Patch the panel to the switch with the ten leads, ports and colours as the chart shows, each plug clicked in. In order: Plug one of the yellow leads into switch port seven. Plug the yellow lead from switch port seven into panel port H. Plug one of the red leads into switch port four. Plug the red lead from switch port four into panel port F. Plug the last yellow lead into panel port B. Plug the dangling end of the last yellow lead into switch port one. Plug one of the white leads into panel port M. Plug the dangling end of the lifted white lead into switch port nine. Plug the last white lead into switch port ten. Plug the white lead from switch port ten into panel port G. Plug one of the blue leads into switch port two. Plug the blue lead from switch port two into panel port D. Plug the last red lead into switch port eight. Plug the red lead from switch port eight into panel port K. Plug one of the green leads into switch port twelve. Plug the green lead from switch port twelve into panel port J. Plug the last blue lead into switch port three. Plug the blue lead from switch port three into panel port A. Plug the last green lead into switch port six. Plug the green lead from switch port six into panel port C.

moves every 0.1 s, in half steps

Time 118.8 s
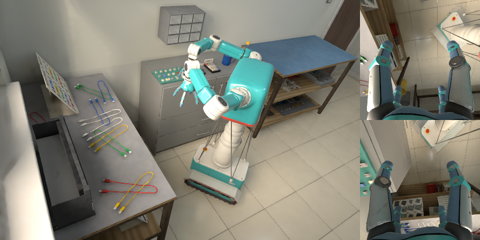C541 R552738633500600500461500408126t500427623i572500623m500572623r428500623e592695693 L542725556500600500540500591126t500573623i573500623m500427623r427500623e571685491

R503498499 L503498499
R501504498e496524500 L500504500e496512500
R500520500e490562497 L500518500e488536501
R499536502e487588496 L500536500e487556500
R500542500e487590494 L501542498e487564500
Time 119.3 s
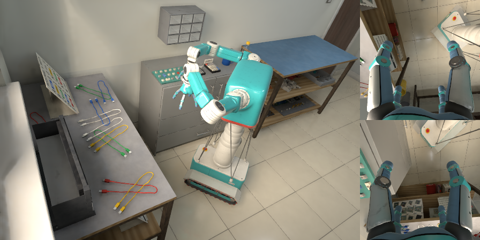C541 R552745633501600499461500408126t500427623i572500623m500572623r428500623e591706693 L541732556500600500540500592126t500573623i573500623m500427623r427500623e569692491

R503534499e490578493 L503532499e486562502
R504518497e491560491 L503518499e485552504
R503502499e496534491 Le489530504
hold
L503496499
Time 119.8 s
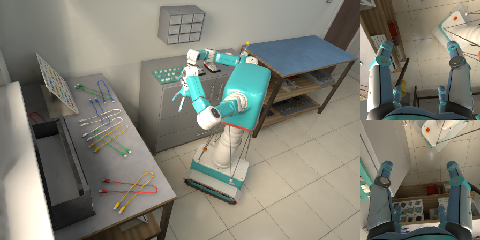C541 R552748633500600499461500408126t500427623i572500623m500572623r428500623e589719691 L541735556500600500540500592126t500573623i573500623m500427623r427500623e566702491

hold
hold
B500500502
B500500509
B501500521
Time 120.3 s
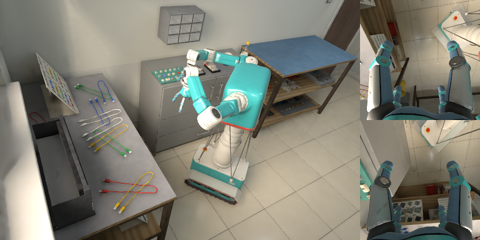C541 R552748632501600499462500407126t500427623i572500623m500572623r428500623e588719691 L542735555500600500539500592126t500573623i573500623m500427623r427500623e567702491

L504496497 B501500534
R502498496 B501501544
L504498497 B502503552
B502505561
B502506567
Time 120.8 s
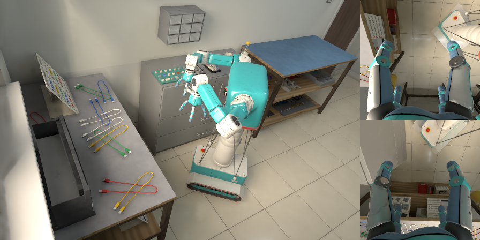C541 R549748614501600500481500402126t500427623i572500623m500572623r428500623e575719680 L555735536500600500520500598126t500573623i573500623m500427623r427500623e590702479

B502509569
R501498498 L501498498 B503511571
B503514572
B502517568
B502519565
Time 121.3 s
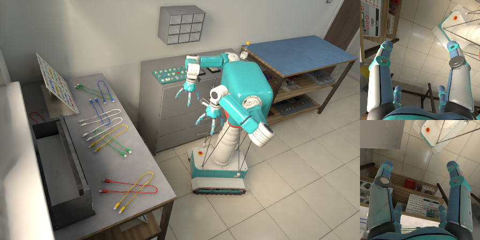C541 R551748587501600500510500400126t500427623i572500623m500572623r428500623e557719658 L579735515500600500491500600126t500573623i573500623m500427623r427500623e628702470

B502522562
B501524556
B500527546
R499496502 B500529540
L498498499 B499531530
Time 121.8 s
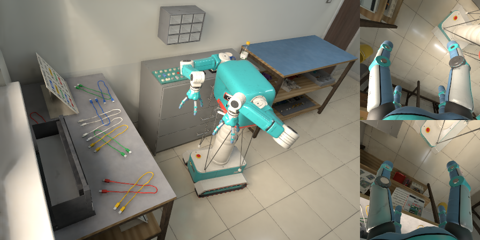C541 R556748568501600500531500405126t500427623i572500623m500572623r428500623e546719637 L599735503500600500470500595126t500573623i573500623m500427623r427500623e659702471

B498533516
B497534510
B498534503
R502498501 B503535503
L500498500 B512535501
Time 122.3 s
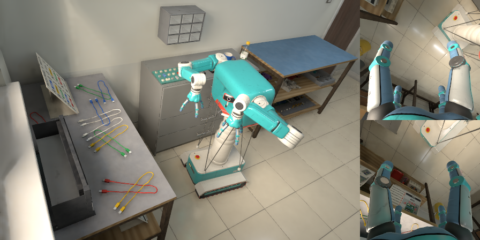C541 R556748562500600500537500407126t500427623i572500623m500572623r428500623e542719630 L603735500500600500464500593126t500573623i573500623m500427623r427500623e665702472

B521535495
R496500500 B530535495
B539535497
B546535499
B552535502
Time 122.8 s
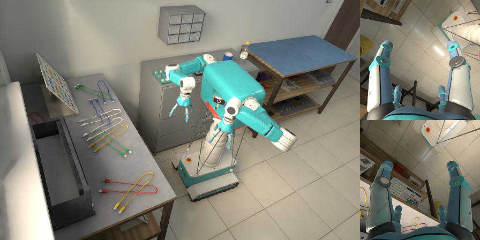C541 R538748548501600500543500410126t500427623i572500623m500572623r428500623e522719616 L588735489500600500458500591126t500573623i573500623m500427623r427500623e655702466

B557535504
B562535505
B564535506
B566535507
B565535506
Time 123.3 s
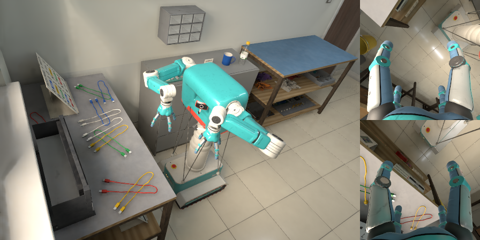C541 R511748524501600500552500415126t500427623i572500623m500572623r428500623e489719590 L568735470500600500449500586126t500573623i573500623m500427623r427500623e637702454

B565535505
B562535503
B559535502
B554535499
B547535497
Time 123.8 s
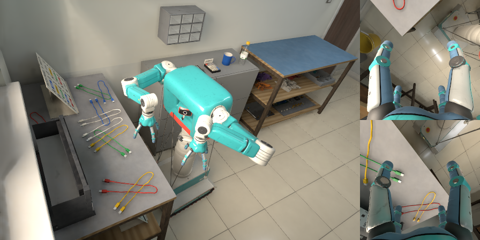C541 R490748500501600500559500419126t500427623i572500623m500572623r428500623e461719564 L551735452500600500442500581126t500573623i573500623m500427623r427500623e621702442

B540535493
B532536490
B524536486
B514536482
R503496504
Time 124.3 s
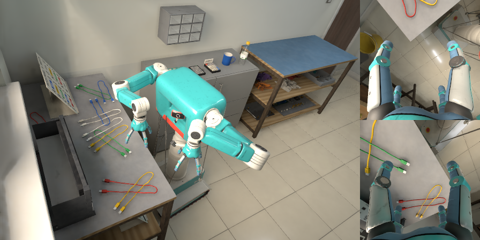C541 R481748493501600500560500420126t500427623i572500623m500572623r428500623e450719553 L543735445500600500441500581126t500573623i573500623m500427623r427500623e613702435

hold
hold
hold
hold
hold
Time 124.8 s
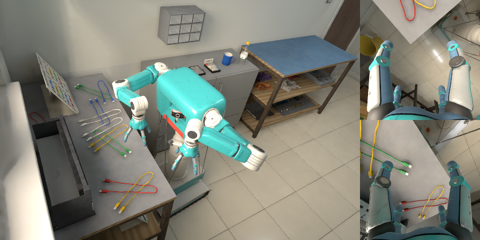C541 R481748494501600500559500419126t500427623i572500623m500572623r428500623e450719556 L541735445500600500442500582126t500573623i573500623m500427623r427500623e610702433

hold
hold
hold
hold
R489490513497502501500t500508500i492500500m500492500r508500500e485490513 L481484497t500492500i491500500m500509500r509500500 B500500500
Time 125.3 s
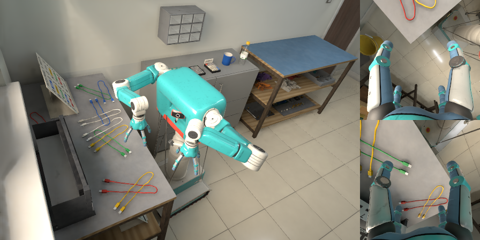C541 R481748494501600500559500419126t500428623i572500623m500572623r428500623e450719555 L541735445500600500442500582126t500572623i573500623m500427623r427500623e610702433

R476482526494504504500t500512500i488500500m500488500r512500500e467474530 L465474494t500488500i488500500m500512500r512500500
R456468547489508508500t500511500i489500500m500489500r511500500e442448563 L477478497t500489500i489500500m500511500r511500500
R426458568484514510500t500509499i490500499m500490499r510500499e425422597 L485492499t500491499i490500499m500510499r510500499e483502494
R416452583482518509500t500506500i490500500m500490500r510500500e428430614 L492496503500502500500t500494500i489500500m500511500r511500500
R418444589481516511500t500505500i489500500m500489500r511500500e438458615 Lt500495500i489500500m500511500r511500500
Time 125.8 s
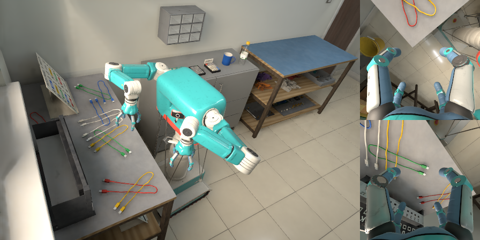C541 R464738510492599487549493413098t500443623i555500623m500555623r445500623e435705575 L536732445500600500443500582098t500557623i554500623m500446623r446500623e602704430

R418450584481514511500t500505500i488500500m500488500r512500500e449480615 L506498501t500495500i488500500m500512500r512500500
R412450582480516508500t500506500i489500500m500489500r511500500 L503500499500498500500t500494500i488500500m500512500r512500500
R413450584480516508500t500508500i489500500m500489500r511500500 L504498502t500492500i488500500m500512500r512500500
R415446585479516510500t500508500i488500500m500488500r512500500 Lt500491500i488500500m500512500r512500500
R418448584479514510500t500509500i488500500m500488500r512500500 Lt500491500i488500500m500512500r512500500
